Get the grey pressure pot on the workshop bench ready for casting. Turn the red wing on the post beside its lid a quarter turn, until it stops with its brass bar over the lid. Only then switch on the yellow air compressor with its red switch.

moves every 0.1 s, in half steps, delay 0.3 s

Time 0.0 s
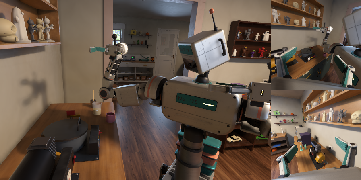C516 R454517473472507404405482526144e448592542 L572536399418507557558514580144e671601345

hold
R492510506503504497500
R480528515505510491494
R466550526509520485500
R454572535513528479488
R446584541516532476500
R443588544518534472487
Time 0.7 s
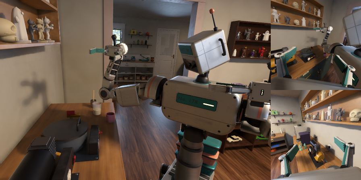C516 R452519475469510405406484529138e448593542 L572536399418507557558513580144e671601345

R442590547518534472500
R441590545518536472487e531526552
R441592545518536472500e541522565
R442592543520536472488e545516572
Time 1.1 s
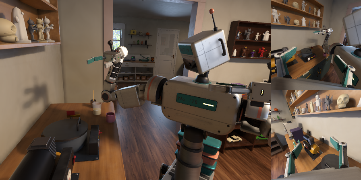C516 R443533481455522413411494545113e451599546 L572536399418507557558513580144e671601345

R442592543520536472500e547508573
R442592543518536472487e552504573
R442592543518536472500e552498573
R441592541518536472487e550490570
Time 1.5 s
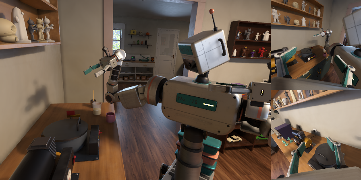C516 R432551490443541429423503563089e459605558 L572536399418507557558513580144e671601344

R443594540518536472500e543484560
R442594538518536472488e538478553
R444596536518534472500e533472547
R443596534517534473496e528466540
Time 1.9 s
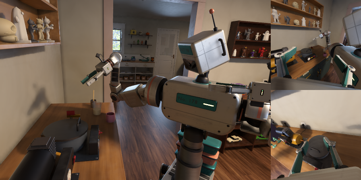C516 R422566496438557446438507578063e467604569 L572536399418507557558513580144e671601345

R444596531517534473500e517464530
R442596527517536473500e502466514
R444598522519536474500
R443598519519536474500
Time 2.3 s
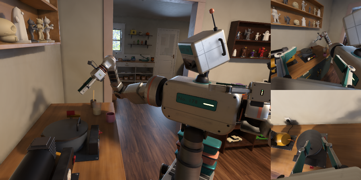C516 R412583502440572465456507590048e472599576 L572536399418507557558513580144e671601345

R452588515516532476500
R460572509514526481500
R473548503508518488500
R486526502
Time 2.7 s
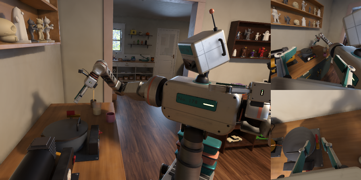C516 R404597505446582483474503597048e471595576 L572536399418507557558513581144e671601344

hold
hold
hold
R500504496500498500493
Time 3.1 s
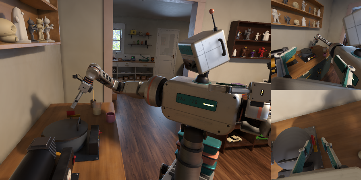C516 R399605506451587492484500599048e468591574 L572536399418507557558513580144e671601344

R495528485
R490552472500496500485
R484562472500496500500
R480556480500496500500
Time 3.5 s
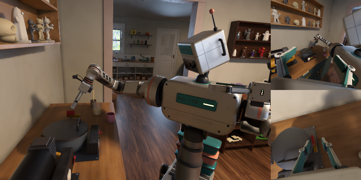C516 R399606505451587491483500599041e468592574 L572536399418507557558513580144e671601344

R485536491
hold
hold
R499500498500500500475
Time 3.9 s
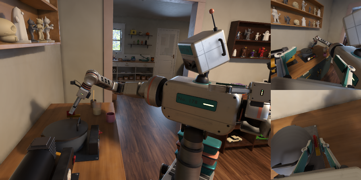C516 R396616502451587491482500598032e468594573 L572536399418507557558513580144e671601344

hold
hold
hold
R500500500
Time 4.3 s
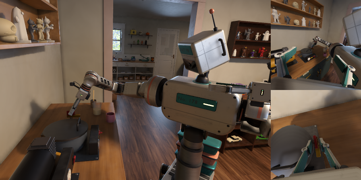C516 R396616501451587491481500598032e468594573 L572536399418507557558513580144e671601344

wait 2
R500500500499510498500
R499500498500520496500
R499500498501532493500
R499500498500540491500
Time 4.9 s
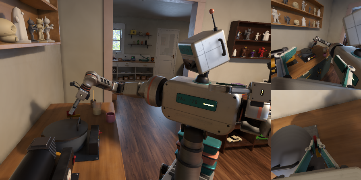C516 R396616501451587491483500598010e467594573 L572536399418507557558513580144e671601344

R499500498500544489500
R499500498498546490500
R499500498498546490500
R499500498498544490500
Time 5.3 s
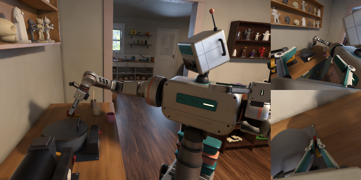C516 R396616501453588500500500600010e464590571 L572536399418507557558513580144e671601344

R497500499495544489500
R497500499495544489500
R497500499496546491500
R497500499496546491500
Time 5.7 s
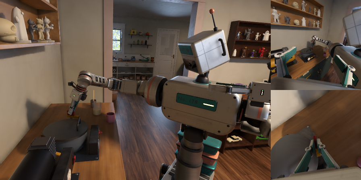C516 R396616501460591511526500596010e459583565 L572536399418507557558513580144e671601344

R497500499494546492500
R498500501492544492500
R498500501492544492500
R498500501492544492500
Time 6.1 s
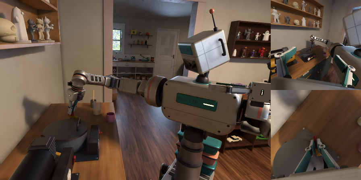C516 R395616500469593519551500586010e455578560 L572536399418507557558513581144e671601345

R498500501492546492500
R498500501492546492500
R498500501491546495500
R498500501491544495500
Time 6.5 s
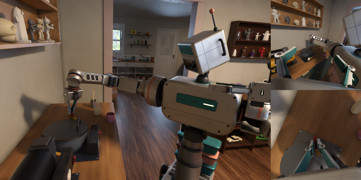C516 R395616500478595522572500570010e453574556 L572536399418507557558513581144e671601345

R498500501491544495500
R498500501491544495500
R498500501490546498500
R500500500490544498500
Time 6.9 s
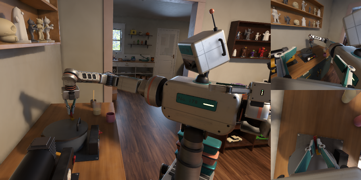C516 R395616500488597522587500548010e451571553 L572536399418507557558513580144e671601345

R500500500490538498500
R500500500493528499500
R500500500496516500500
hold
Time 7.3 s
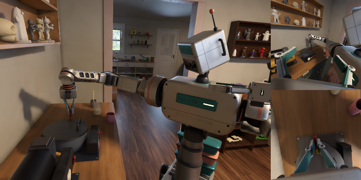C516 R394616500495598520597500524010e450569551 L572536399418507557558513580144e671601345

hold
hold
R500500500497506499530 L478514499501496497500
R500496500 L453532497499490494493
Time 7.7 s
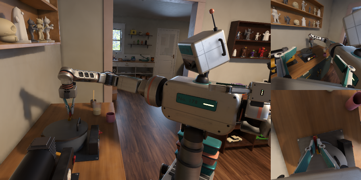C516 R394616500497598518599500517010e450569551 L572536399418507557558513580144e671601344

R503476497 L424550496500484489500
R508452494499504503539 L406562495501480487477
R522432495499502513500 L401568493501478487500
R535422496498500525514 L401568493501478487479
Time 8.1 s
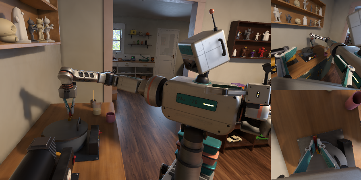C516 R394615500498598517599500515028e450569551 L566540398416510554555512583137e669600344

R537434499498500525500 L421554495500482489500
R529456501499500518500 L449536498499488492500
R518478501500500509500 L471520498
R513488501501500506500 L481514495498494496500
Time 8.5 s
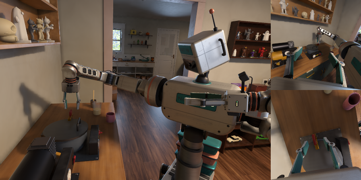C516 R398604500489598516599509514064e451568553 L551550397412516545547507588103e665599343

R514492503501500506500 L483510496
R514490503 L484510498501496497500
R514492503500500504500 L484510498501496497500
R514492503500500504500 L484510498501496497500
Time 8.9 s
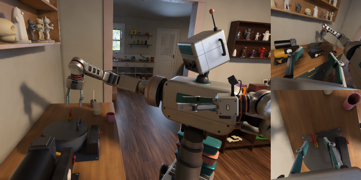C516 R402600500482597516598516514064e453569556 L546554397411518541543507590103e661598342

R514492503501500506500 L485510500499496498500
R512490503499500507500 L485512500499496498500
R512492503 L484510498499496498500
R512492503498500505500 L484510498501496497500
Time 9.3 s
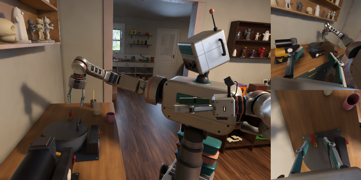C516 R404599500479596516597519514064e454569558 L543556397410520540541506591103e659598342

R514492503500500504500 L484510498501496497500
R515492504501500506508 L484512498501496497483
R522488506500500509500 L464524498499492494500
R534486507499500513500 L435544496500486489466
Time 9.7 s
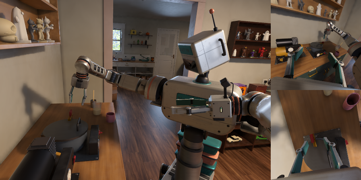C516 R406597501475596515596523514064e456567561 L540558396410521537539505592103e657597342

R532486508497500514500e530472535 L406560495499480487500
R522494506 L394570492500478485483
L389572490500476485500
L387574491500476485479
